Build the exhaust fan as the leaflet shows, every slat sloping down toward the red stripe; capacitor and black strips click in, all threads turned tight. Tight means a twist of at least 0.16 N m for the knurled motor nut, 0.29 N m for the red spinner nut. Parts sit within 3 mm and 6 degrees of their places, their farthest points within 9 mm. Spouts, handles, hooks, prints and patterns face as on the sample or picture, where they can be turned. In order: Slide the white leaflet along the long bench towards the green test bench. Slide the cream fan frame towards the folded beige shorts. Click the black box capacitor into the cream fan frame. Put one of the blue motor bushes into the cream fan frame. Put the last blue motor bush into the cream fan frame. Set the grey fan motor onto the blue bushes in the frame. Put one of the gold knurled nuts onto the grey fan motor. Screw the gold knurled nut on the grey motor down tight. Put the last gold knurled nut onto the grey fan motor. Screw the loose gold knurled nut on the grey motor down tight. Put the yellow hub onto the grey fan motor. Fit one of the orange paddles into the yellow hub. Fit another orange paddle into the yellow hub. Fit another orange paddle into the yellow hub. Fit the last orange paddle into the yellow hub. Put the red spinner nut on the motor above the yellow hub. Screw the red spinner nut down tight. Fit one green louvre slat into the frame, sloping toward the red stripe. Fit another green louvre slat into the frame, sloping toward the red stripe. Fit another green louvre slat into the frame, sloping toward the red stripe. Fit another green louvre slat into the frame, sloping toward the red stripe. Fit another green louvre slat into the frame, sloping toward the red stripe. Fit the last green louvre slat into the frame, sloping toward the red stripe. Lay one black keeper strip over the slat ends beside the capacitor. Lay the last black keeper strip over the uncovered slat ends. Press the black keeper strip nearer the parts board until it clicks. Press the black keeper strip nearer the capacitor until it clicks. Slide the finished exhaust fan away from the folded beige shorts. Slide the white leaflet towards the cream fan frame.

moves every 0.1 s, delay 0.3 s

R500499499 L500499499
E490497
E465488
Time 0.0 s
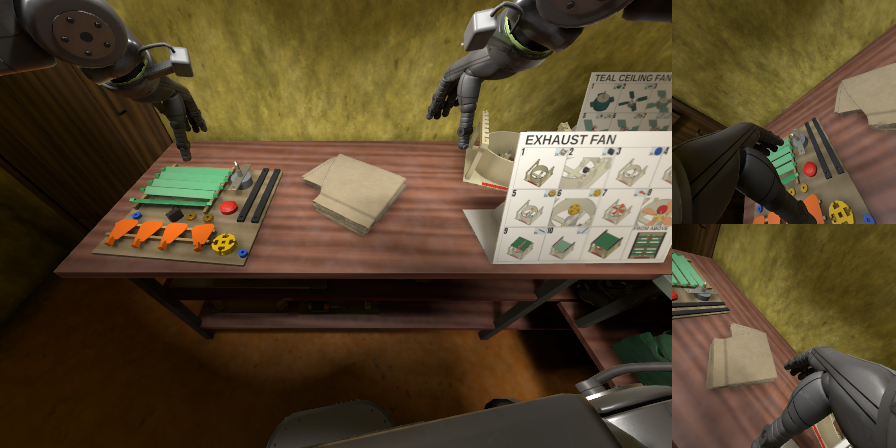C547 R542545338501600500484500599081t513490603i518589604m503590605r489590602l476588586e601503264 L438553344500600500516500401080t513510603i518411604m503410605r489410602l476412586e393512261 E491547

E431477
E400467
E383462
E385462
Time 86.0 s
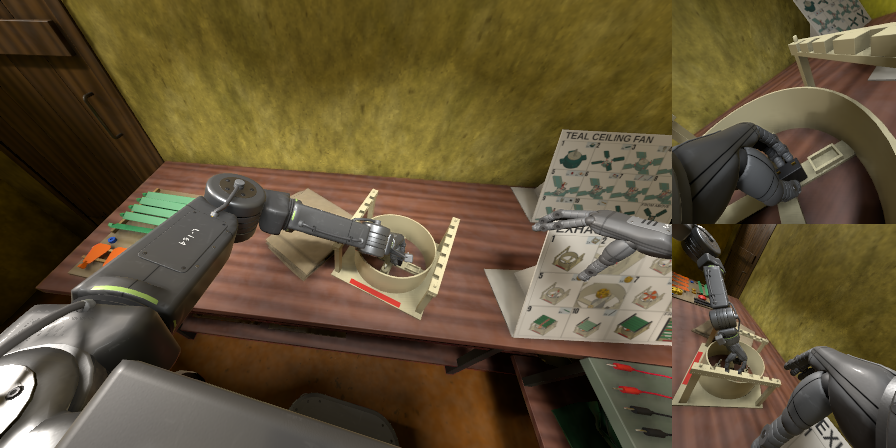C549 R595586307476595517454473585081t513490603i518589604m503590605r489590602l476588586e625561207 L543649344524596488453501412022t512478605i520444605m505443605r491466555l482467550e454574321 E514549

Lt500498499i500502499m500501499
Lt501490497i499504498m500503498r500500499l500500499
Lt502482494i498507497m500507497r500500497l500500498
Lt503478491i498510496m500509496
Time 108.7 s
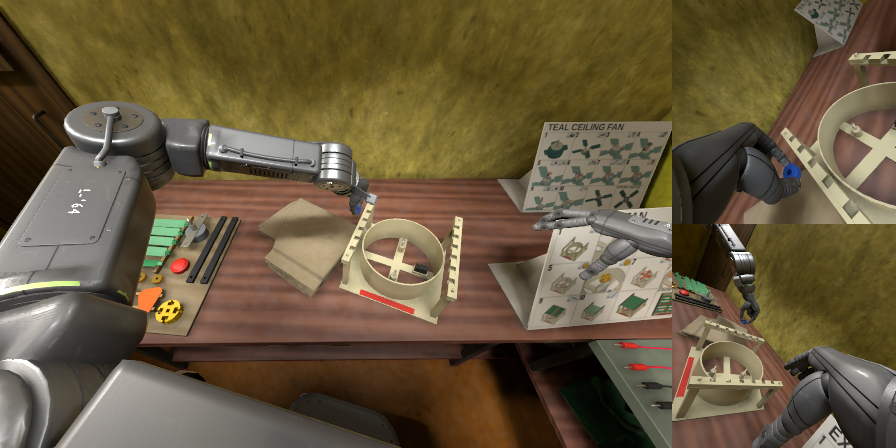C549 R595586307476596517454473585081t513490603i518589604m503590605r489590602l476588586e626560207 L512609355500600500451500413007t514475604i513448606m506462553r492464547l482465543e431545321 E514549

L556533498501504499500
L537551499e542533496
L518560499501503499500
L505559500
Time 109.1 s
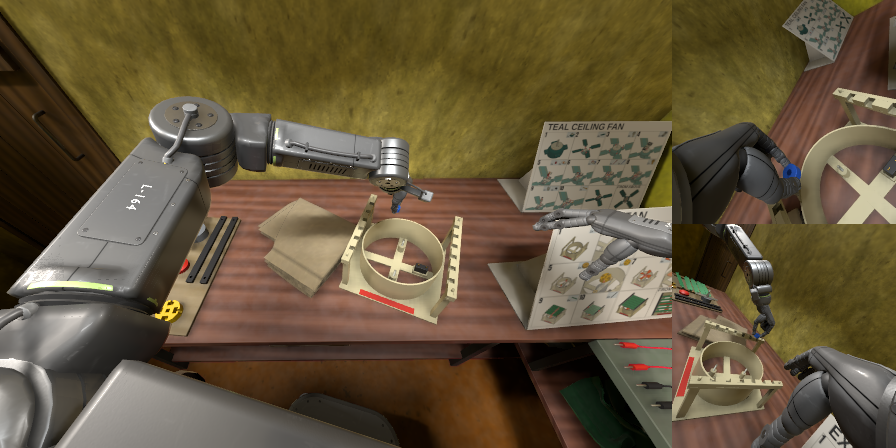C549 R595586307476595517454473585081t513490603i518589604m503590605r489590602l476588586e626561207 L537607355500600500448499414007t514475604i513448606m506462553r492464547l482465543e453546323 E514549

L499552500
L497540500
L497528500
L498516499500501500500
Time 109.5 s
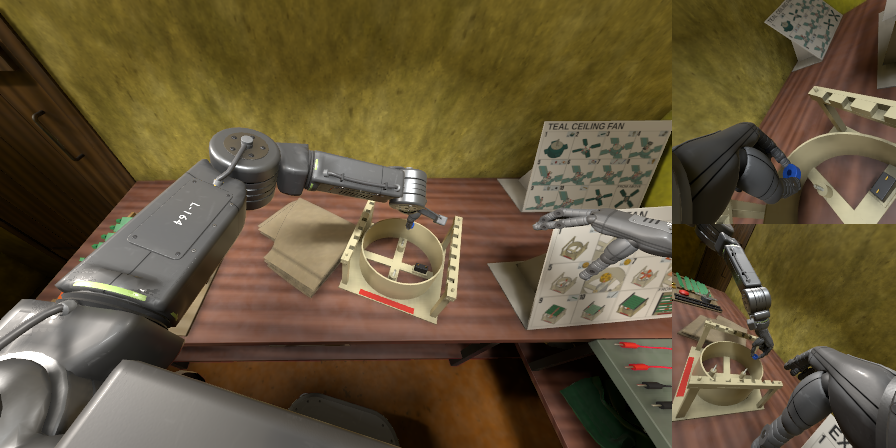C549 R595586307476595517455473585081t513490603i518589604m503590605r489590602l476588586e625560207 L549624354500600500445500416007t514475605i513448606m506462553r492464547l482465543e464557322 E514549

hold
hold
hold
hold
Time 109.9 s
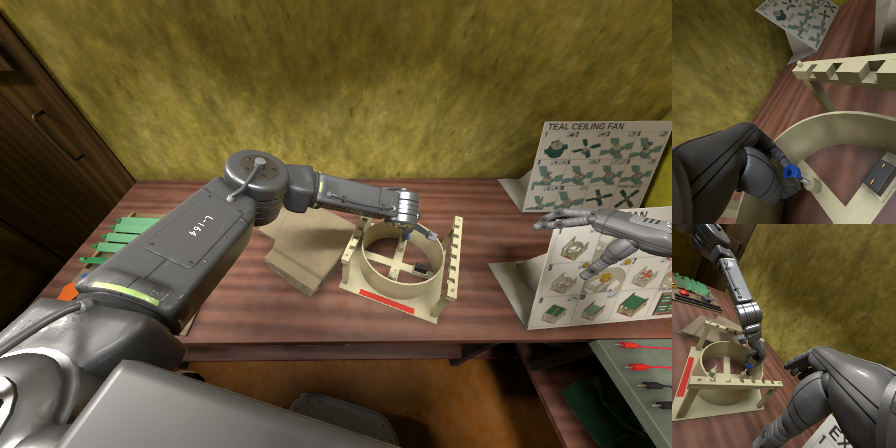C549 R595586307476595517454473585081t513490603i518589604m503590605r489590602l476588586e625560207 L549635354500600500445500417007t514475605i513448606m506462553r492464547l482465543e466564321 E514549

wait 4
L498499500
hold
hold
L498499499
hold
hold
hold
L499501499t499488496i502513496
L498503500498500498500
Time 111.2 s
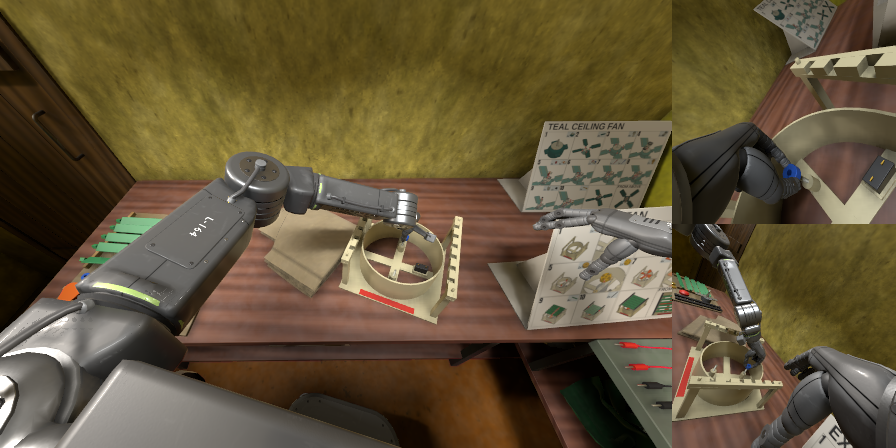C549 R595586307476595517454473585081t513490603i518589604m503590605r489590602l476588586e625560207 L549636355500600500444500417007t514475605i513448606m506462553r492464547l482465543e466565321 E514549

L498505500
L498506500498500498500
L498506500
L498507500
L499507499e503502498
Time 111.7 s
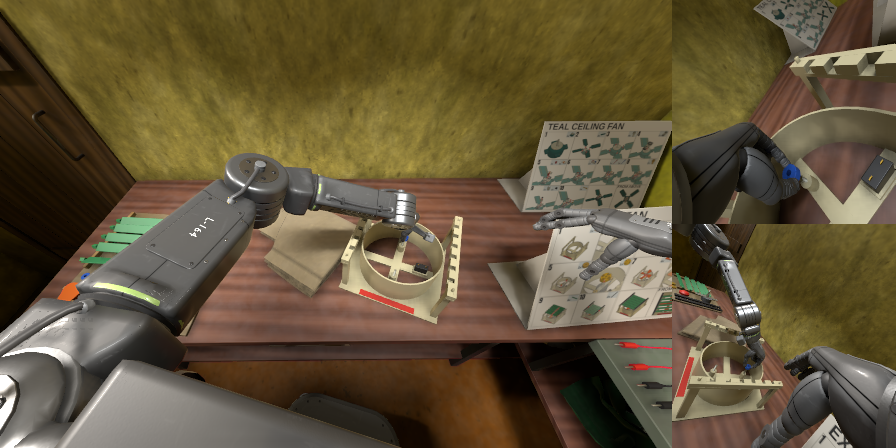C549 R595586307476595517454473585081t513490603i518589604m503590605r489590602l476588586e625560207 L549637355501600498444499417007t512475604i513448606m506462553r492464547l482465543e465565321 E514549

L499507499
L499507499
L499507499
L498507499
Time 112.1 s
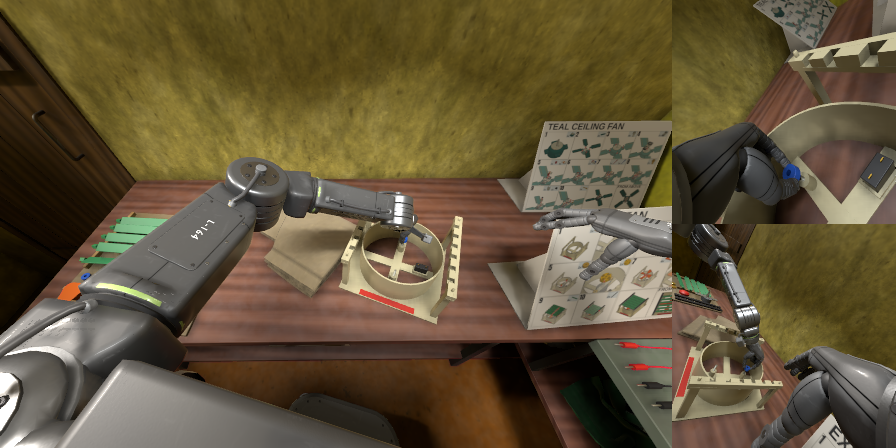C549 R595586307476595517454473585081t513490603i518589604m503590605r489590602l476588586e625560207 L549639355502600498444499417007t512475604i513448606m506462553r492464547l482465543e465567320 E514549

L498507499
L498507499
L499507499t502488497
L499506499
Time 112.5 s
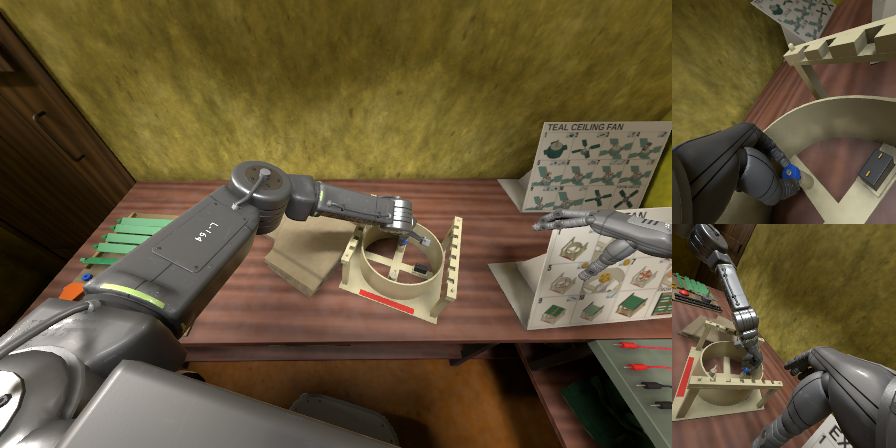C549 R595586307476595517454473585081t513490603i518589604m503590605r489590602l476588586e625561207 L549642355502600498444499417007t512475604i513448606m506462553r492464547l482465543e466568320 E514549

hold
hold
hold
hold
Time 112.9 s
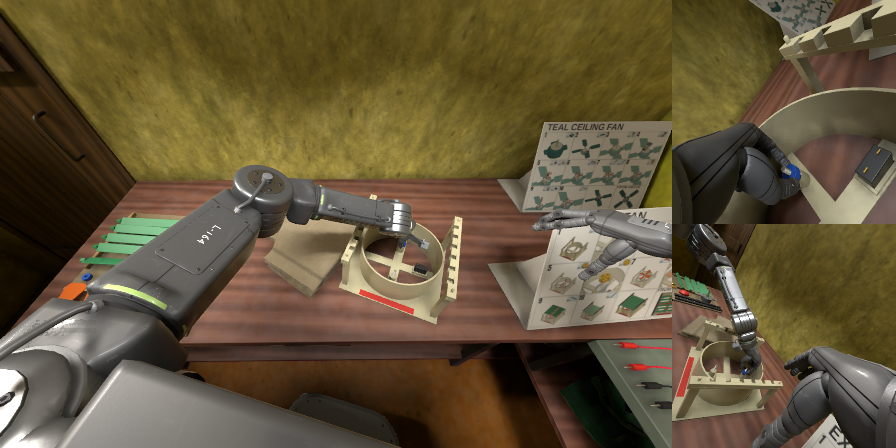C549 R595586307476595517454473585081t513490603i518589604m503590605r489590602l476588586e625561207 L549645355502600498444499417007t513475604i513448606m506462553r492464547l482465543e467570319 E514549

Lt500494498i501507498
Lt500500499i500501500
Lt500501500i500499500
Lt500501500i500498500
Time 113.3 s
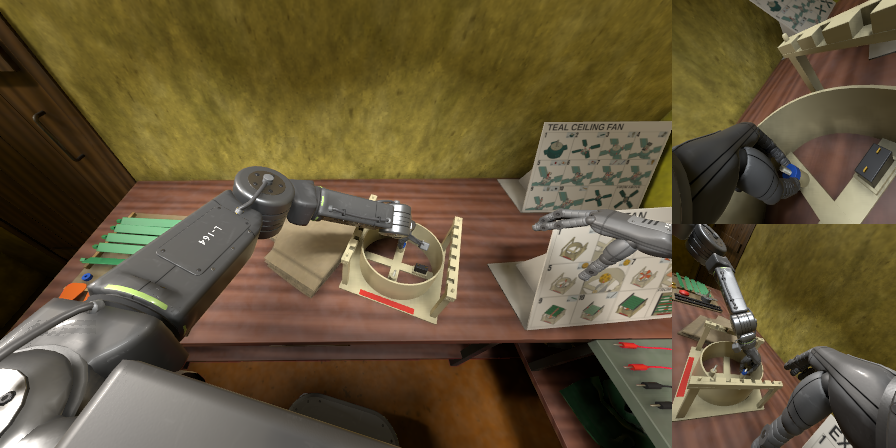C549 R595586307476595517454473585081t513490603i518589604m503590605r489590602l476588586e625561207 L549645355502600498444499417007t513475604i513448606m506462553r492464547l482465543e467570319 E514549

Lt500502500
Lt500502500i500497500
Lt500507500i500492499m500501504r500501503l500500501
Lt500505500m500501503l501502503
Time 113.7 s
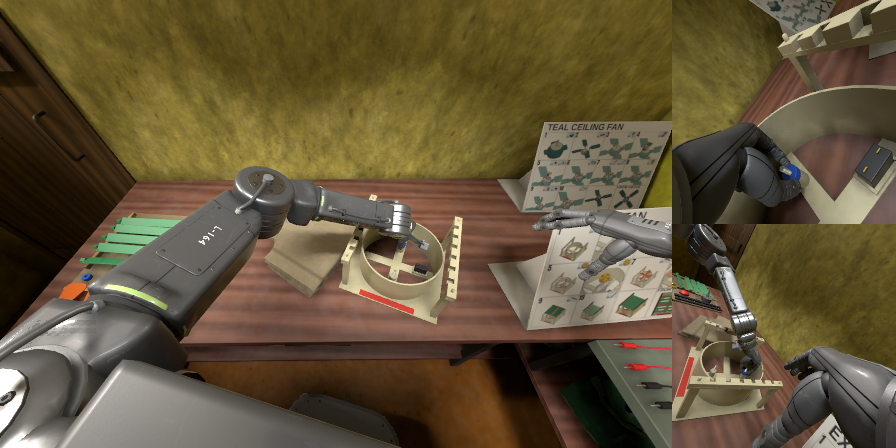C549 R595586307476595517454473585081t513490603i518589604m503590605r489590602l476588586e625561207 L549645355502600498444499417010t513477604i513446606m506462553r492464547l482465543e467570319 E514549

Li500496500m500500505r500502506l500502504
Lm500500505r500501503l500501502
L498495499m500500505l500500501
L498487499m500500504r500500502l501500501
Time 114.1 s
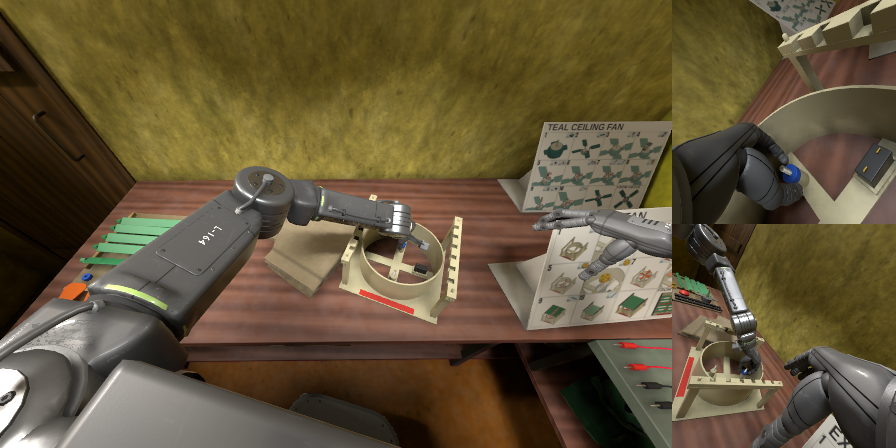C549 R595586307476595517454473585081t513490603i518589604m503590605r489590602l476588586e625561207 L549645355502600498444499417018t513482604i513439605m506463555r492465549l482466544e467570319 E514549

L499477500500499500500
L499468500500497500500l500500501
L499457499500494500500r500500502l500500501e496473504
L499444499500491500500l500500501e496465504
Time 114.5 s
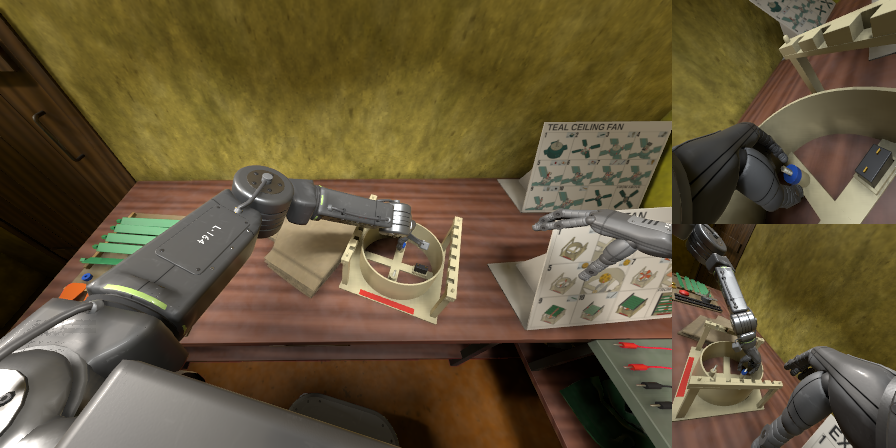C549 R595586307476595517454473585081t513490603i518589604m503590605r489590602l476588586e625561207 L548644355502600498444499417020t513483604i513438606m506463561r492466552l482467547e466570320 E514549

L495434499500487500500l500500501
L490428498500484500500l500500502
L475433496500482500500e481459503
L456446494500480501500
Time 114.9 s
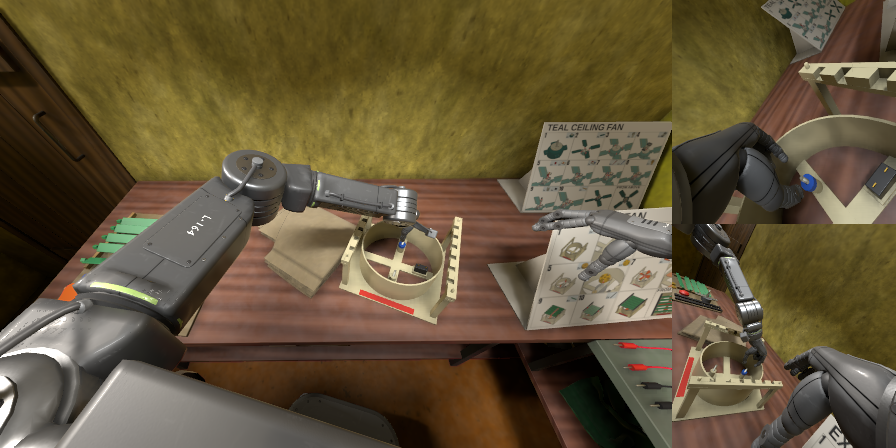C549 R595586307476595517454473585081t513490603i518589604m503590605r489590602l476588586e625561207 L549634355502600498447499415020t513483604i513438606m506463562r492466555l482467548e465562321 E514549

L438466492500480501500
L427485491500481501500e449475500
L422499491500482501500e445474496
L420508491500483501500e449475493
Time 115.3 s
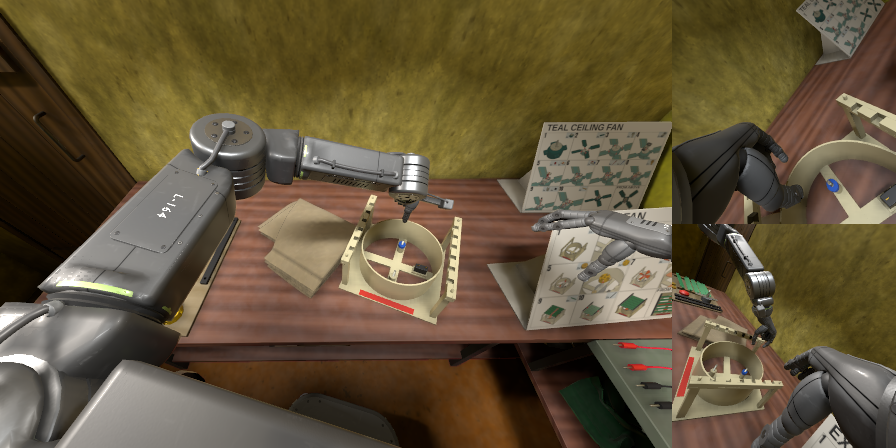C549 R595587307476595517454473585081t513490603i518589604m503590605r489590602l476588586e625561207 L544613354503600499463500407020t513483604i513438606m506463562r492466555l482467550e459549322 E514549

L420512490499484501500e445482490
L419513490499484501500e443492488
L419513490499484501500e441501485
L419513490499484501500e439504481
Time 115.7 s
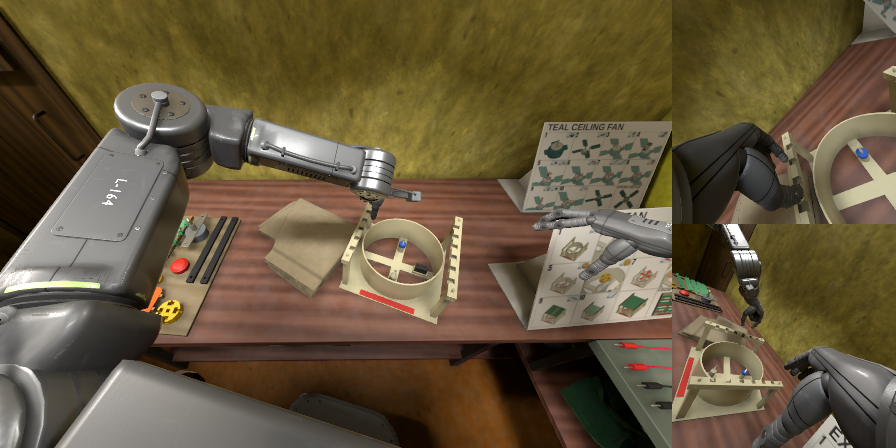C549 R595586307476595517454473585081t513490603i518589604m503590605r489590602l476588586e626561207 L519607352503600500486501401020t513483604i513438606m506463562r492466555l482467550e441541322 E514549

L419514490499484501500e440508477
L420514490499484501500e441510473
L420514490499484501500e441512468
L420514490500484501500
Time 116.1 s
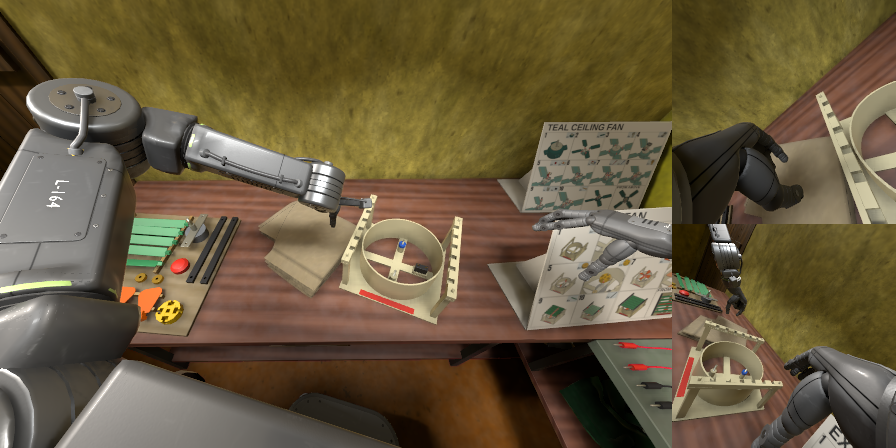C549 R595586307476595517454473585081t513490603i518589604m503590605r489590602l476588586e626561207 L493611349502600500503500400020t513483604i513438606m506463562r492466555l482467550e422539317 E514549

L419514490500484501500
L419514490500484501500
L420514490500484501500
L421514490499484501500
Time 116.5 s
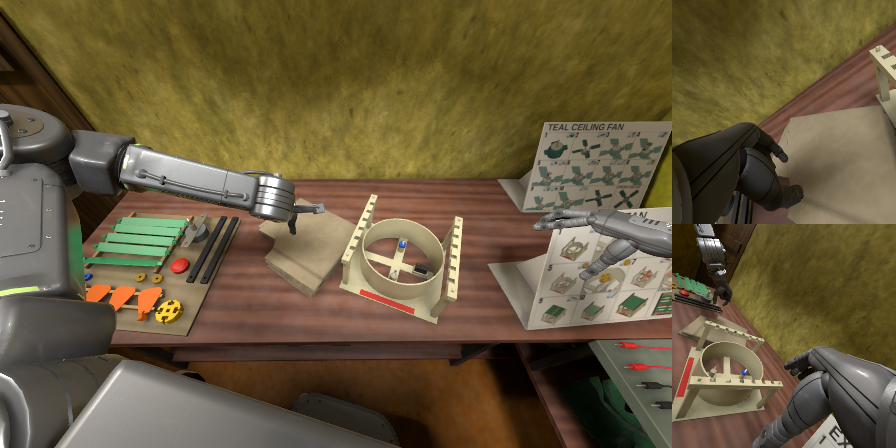C549 R596586307476595517454473585081t513490603i518589604m503590605r489590602l476588586e626561207 L471615347502600500519500402020t513483604i513438606m506463562r492466555l482467550e403543307 E514549

L422513490499484501500
L421513490500484501500
L421513490500485501500
L420513490500485501500
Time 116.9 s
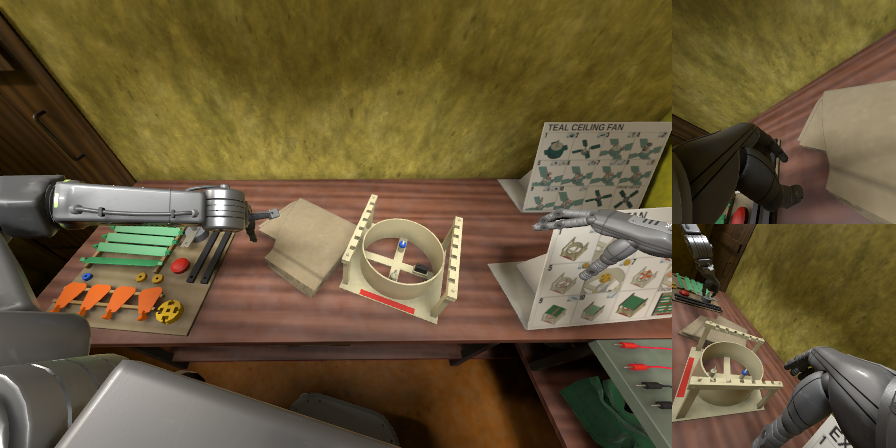C549 R596586307476595517454473585081t513490603i518589604m503590605r489590602l476588586e626561207 L442620344502600501538500407020t513483604i513438606m506463562r492466555l482467550e386550291 E514549

L421513490500484501500e484513449
L421513490500484501500e489507456
L421512490500484501500
L421512490500484501500
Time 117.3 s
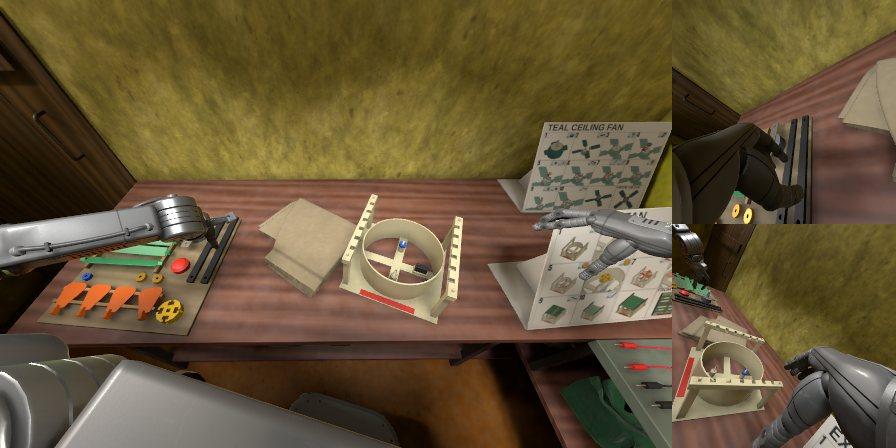C549 R596586307476595517454473585081t513490603i518589604m503590605r489590602l476588586e626560208 L417624341502600500553499415020t513483604i513438606m506463562r492466555l482467550e376558271 E514549

L421512491500484501500
L421512491500484501500
L421512491500484501500e499503484
L422512491500485501500e500505492
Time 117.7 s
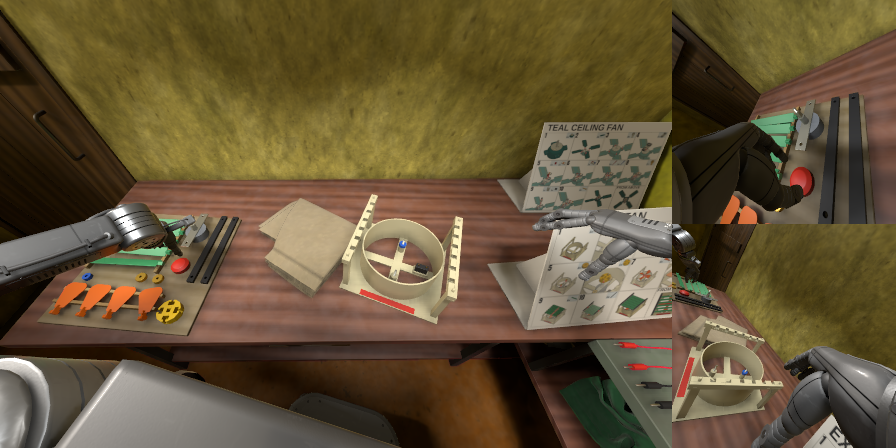C549 R596586307476595517454473585081t513490603i518589604m503590605r489590602l476588586e626560208 L391629338501600500568499426020t513483604i513438606m506463562r492466555l482467550e372560257 E514549

L422512491501485501500
L422512491501484501500
L423512491501484501500
L425511492500485501500
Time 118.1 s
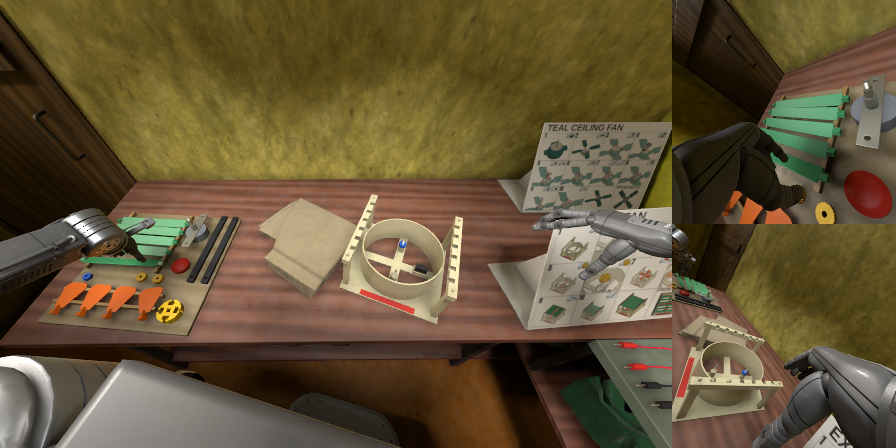C549 R596586307476595517454473585081t513490603i518589604m503590605r489590602l476588586e626560208 L366633336501600500579499439020t513483604i513438606m506463562r492466555l482467550e372561252 E514549

L431511492500486501500
L440511494500488501500
L455512496500491502500
L472513498500494502500
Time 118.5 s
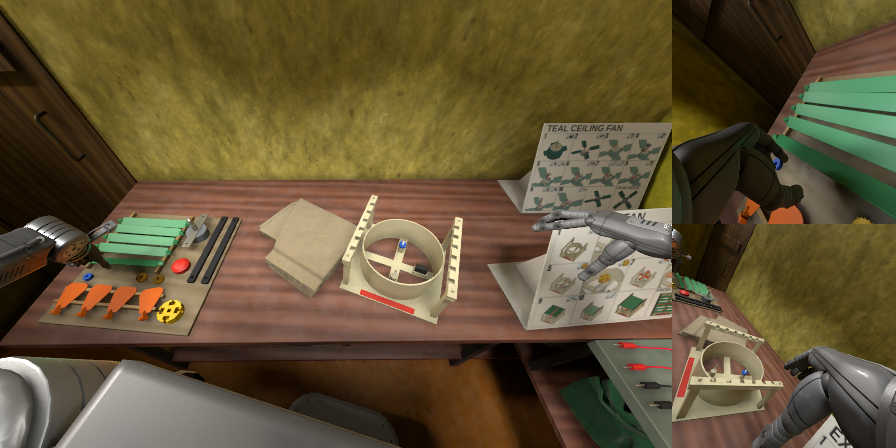C549 R596586307476595517454473585081t513490603i518589604m503590605r489590602l476588586e626560208 L340638333501600500589499454020t513483604i513438606m506463562r492466555l482467550e372561254 E514549

L486511500
hold
hold
L500500499
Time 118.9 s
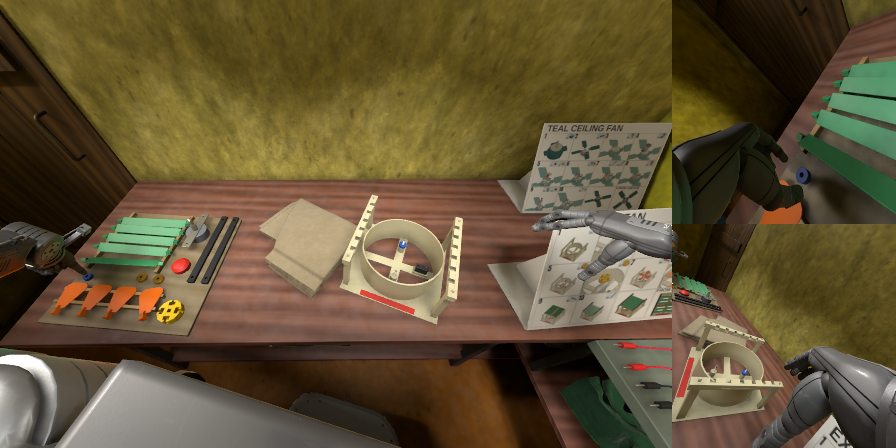C549 R596586307476595517454473585081t513490603i518589604m503590605r489590602l476588586e626560208 L325642331501600499593499464020t513483604i513438606m506463562r492466555l482467550e374560264 E514549

hold
hold
hold
hold
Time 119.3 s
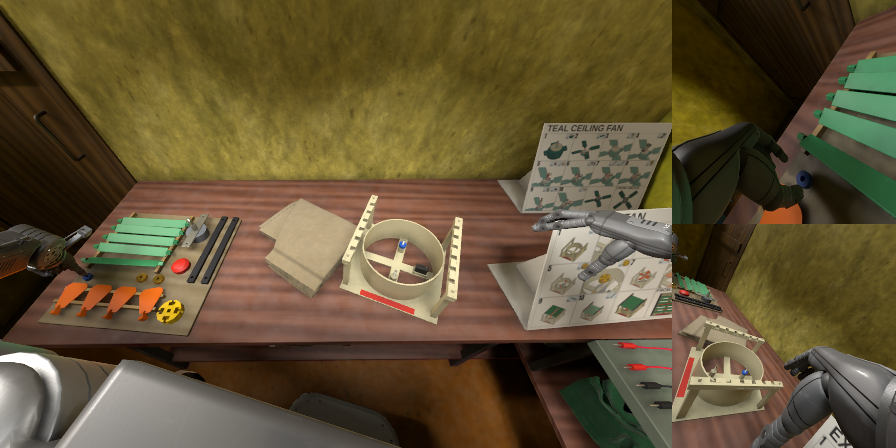C549 R596586307476595517454473585081t513490603i518589604m503590605r489590602l476588586e626560208 L322644331500600499594500466020t513483604i513438606m506463562r492466555l482467550e375560267 E514549

hold
hold
L502499499
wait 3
L501504500501500500500
L502509501
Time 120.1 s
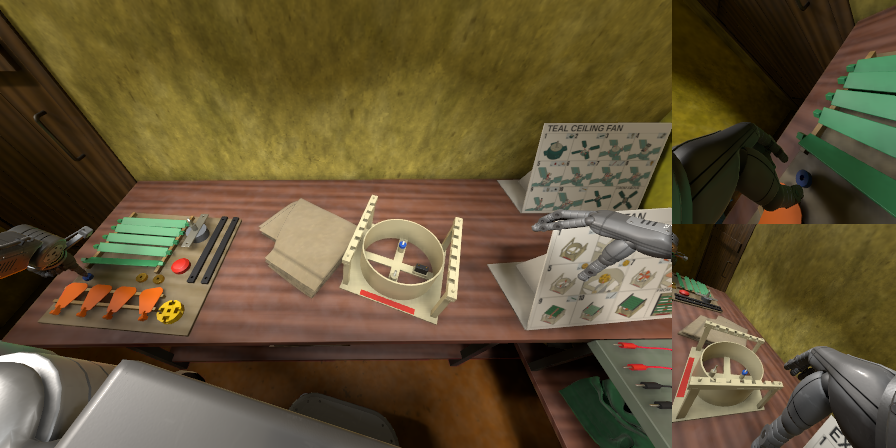C549 R596586307476595517454473585081t513490603i518589604m503590605r489590602l476588586e626560208 L323644331500600499594500465020t513483604i513438606m506463562r492466555l482467550e374560266 E514549

L502513501
L501515500501500499500
L501514500
L501512499t500498500i500504500
L501508499500501500500t500495500i500506500
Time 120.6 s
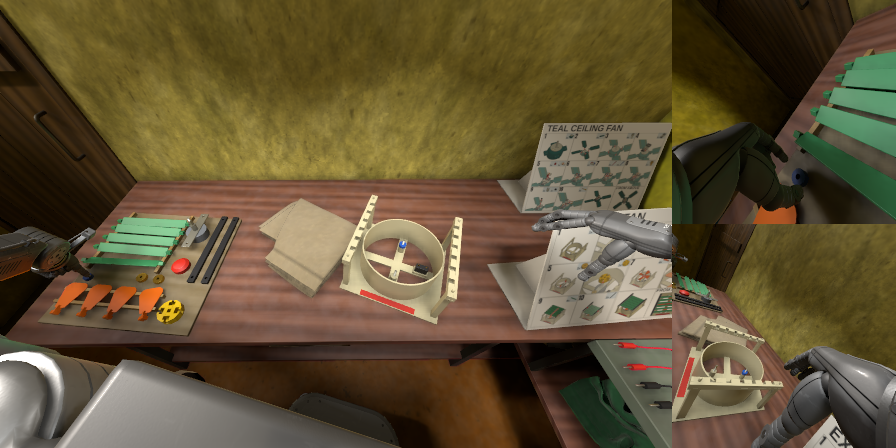C549 R596586307476595517454473585081t513490603i518589604m503590605r489590602l476588586e626560208 L323647332500600500594500466020t513483604i513438606m506463562r492466555l482467550e375560269 E514549

Li500506500
Lt500496500i500506499
Lt500496500i500506500
Li500505500
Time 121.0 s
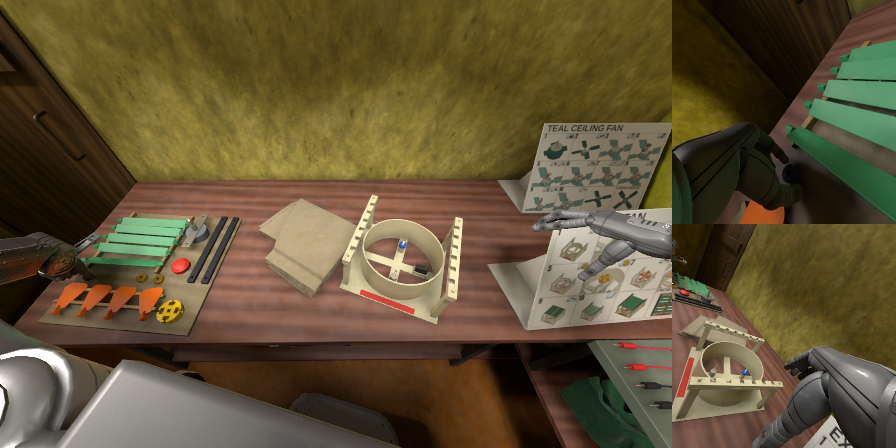C549 R596586307476596517454473585081t513490603i518589604m503590605r489590602l476588586e626560208 L323651332501600501594500465016t513481604i513441606m506463562r492466555l482467550e377561273 E514549

Lt500501500i500502500
Lt500496499i501504498l500500499
Lt501491498i502508497m500500498r500500498l500500498
Lt501487496i502510496m500500497l501500498
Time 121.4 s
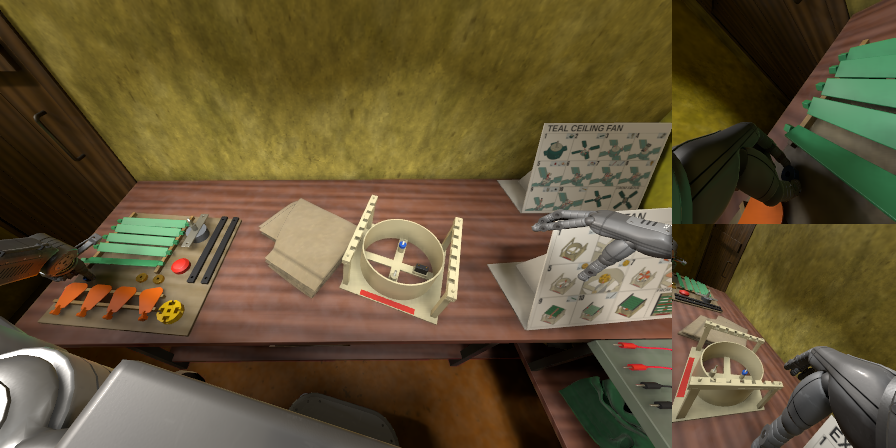C549 R596586307476595517454473585081t513490603i518589604m503590605r489590602l476588586e626560208 L323651332500600501594500465010t513477604i513447606m506463562r492466555l482467550e377561273 E514549

Lt501488497r500500497l501499498
L500495499i501511497m500500497l501499498
L500489499r500500498l500500498
L500481499m500500497r500500498l500500498
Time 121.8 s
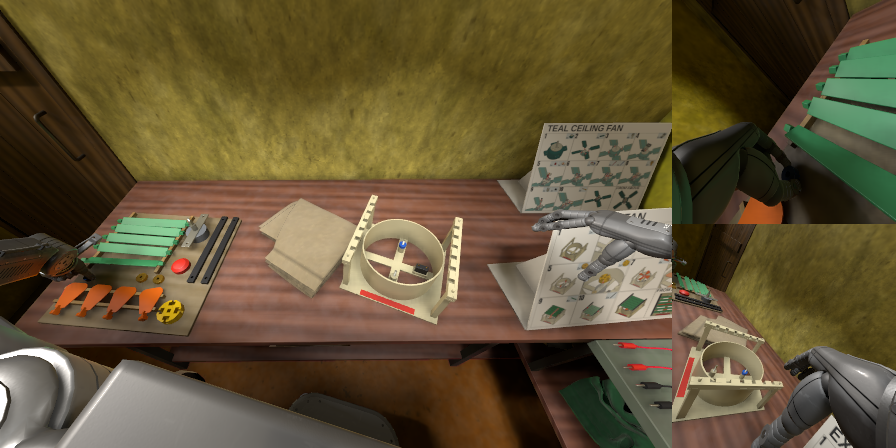C549 R596586307476595517454473585081t513490603i518589604m503590605r489590602l476588586e626560208 L323652332500600501594500465008t513477604i514449605m506463561r492466554l482467549e377561273 E514549

L501475499500501500500r500500498l500500498
L509472498500504500500e491494470
L523471498500509500500i502511496m500500498r500500498l500500498e491494462
L541472498500512500500
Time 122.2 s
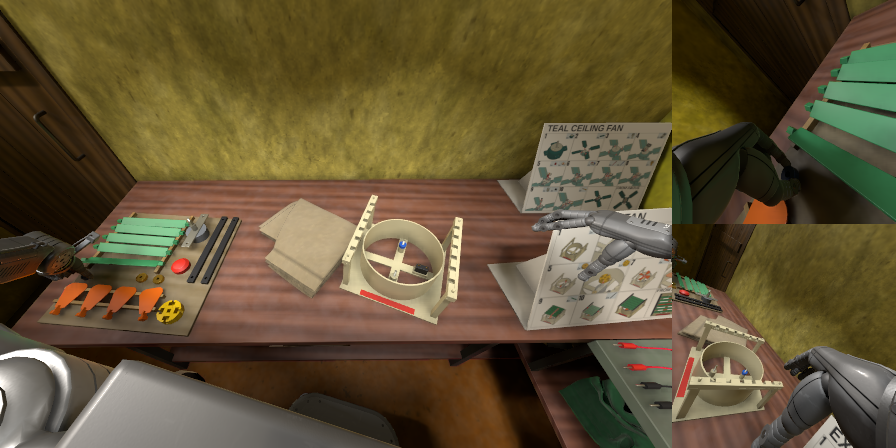C549 R596586307476596517454473585081t513490603i518589604m503590605r489590602l476588586e626560207 L323649332500600500594500465008t513476604i513449605m506463557r492466551l482467546e376560270 E514549

L558474499501515500500
L569478499501516500500m500500498r499499499l500499499
L575482499501516500500
L577485499500516500500
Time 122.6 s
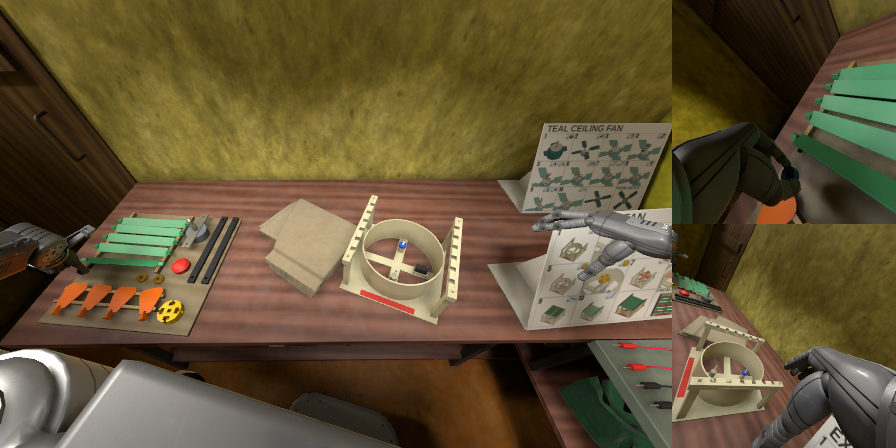C549 R596587307476596517454473585081t513490603i518589604m503590605r489590602l476588586e626560208 L327642331501600500592500460008t513476604i513449605m506463555r492466549l482466544e373559260 E514549

L578487499500516499500e500500486
L578488499500516499500t501488497r500499499e500501491
L579488499500516499500e500502497
L578488498499516499500
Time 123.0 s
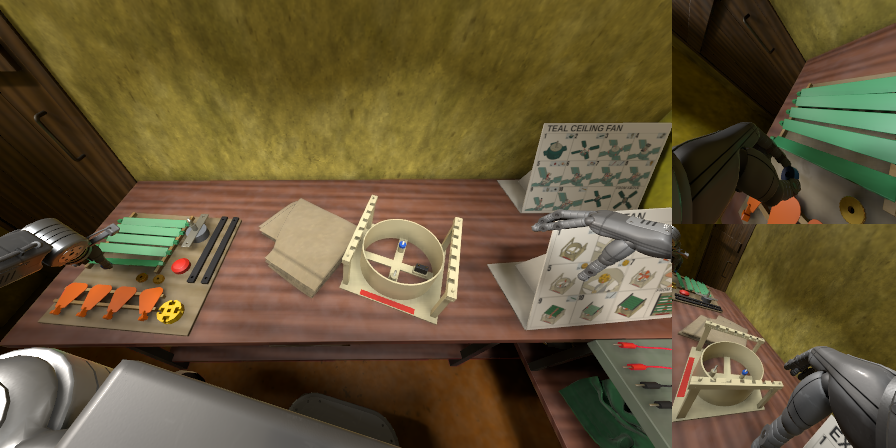C549 R596586307476596517454473585081t513490603i518589604m503590605r489590602l476588586e626560208 L352634332499600501582501443008t513476604i513449605m506463553r491465548l482465543e372557249 E514549

L579487498499516499500
L579488497499516499500
L579488498500516499500
L578488498500516498500
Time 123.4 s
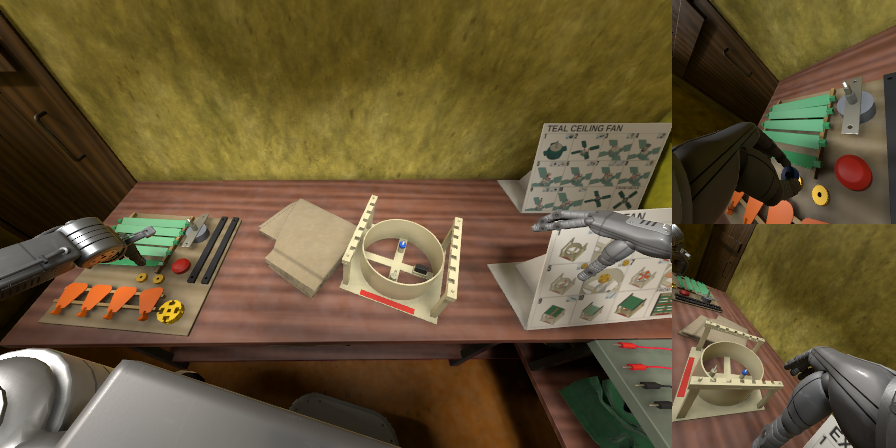C549 R596587307476596517454473585081t513490603i518589604m503590605r489590602l476588586e626560208 L376630332499600501571501429008t513476604i513449605m506463553r491464547l482465543e372557247 E514549

L578488498499517498500
L578488497499517499500
L578488497499516499500
L576488497500515499500
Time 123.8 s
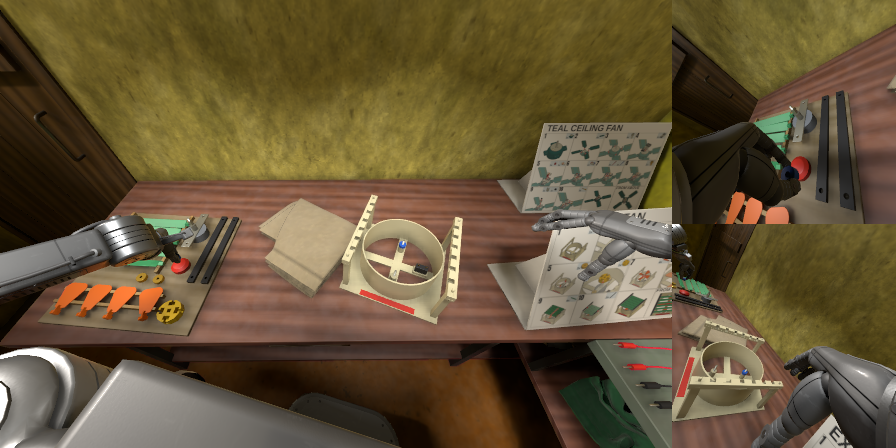C549 R596586307476596517454473585081t513490603i518589604m503590605r489590602l476588586e626560208 L401625331499600501557501418008t513476604i513449605m506463553r491464547l482465543e372557254 E514549

Re501500500 L574489498500515499500e520499558
Re501500500 L572489498500515499500e527487564
L572488498499515499500e537472570
L571486499500515500500e547464571
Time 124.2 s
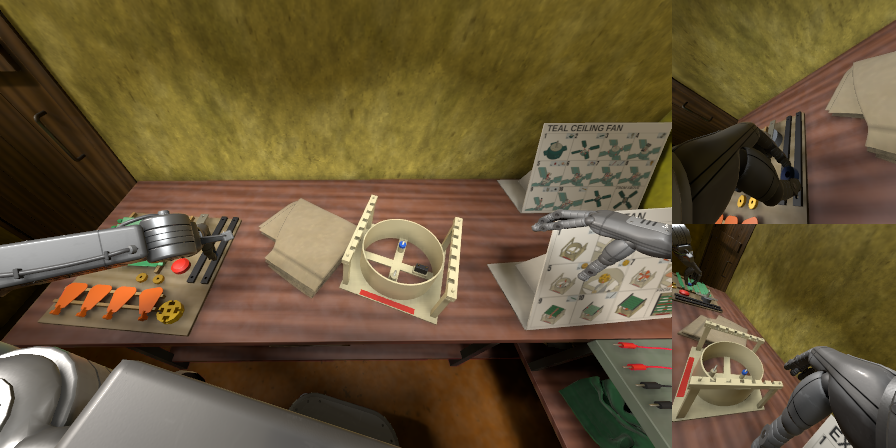C549 R596586307476596517454473585081t513490603i518589604m503590605r489590602l476588586e626560208 L427621331500600501542501409008t513476604i513449605m506463553r491464547l482465543e375557269 E514549

L572486498500515501500e556459569
L574486498500516500500e564463562
L576487498500516500500e570464555
L576487498499516499500e575462545
